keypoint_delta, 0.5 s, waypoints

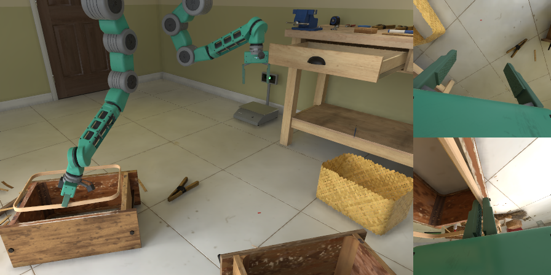R -594 782 977, -39 91 -11, 21 -2 -98, 6. L 239 363 1405, 4 100 -7, -99 5 12, 104. Base. Camera 1067, 0 43 90, 100 0 0

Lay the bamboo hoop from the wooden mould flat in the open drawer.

R534430484506499471513499486 L500500500 B500500500
